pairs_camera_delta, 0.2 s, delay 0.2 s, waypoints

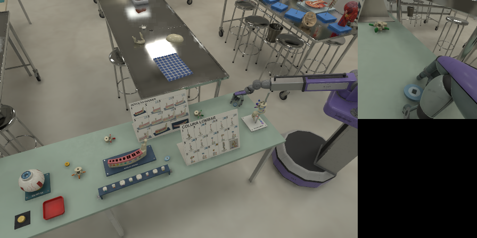R 474 -129 1930, -21 89 40, -89 -35 29, 35, tips 15 11 122, 15 84 123, 6 36 87, -9 32 78, -18 32 71. Base. Camera 1390, 3 -65 -76

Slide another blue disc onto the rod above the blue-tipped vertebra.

position x=+0 y=-2 z=+1 rotation rx=+0.0 ry=+0.1 rz=+0.1 grip=-7 thumb thumb_x=+0 thumb_y=+4 thumb_z=+0 index index_x=+0 index_y=-7 index_z=+0 middle middle_x=+0 middle_y=+0 middle_z=+0 ring ring_x=+0 ring_y=+0 ring_z=-1 little little_x=+1 little_y=+1 little_z=+0 | base forward=+0 left=+0 turn_left=+0.0
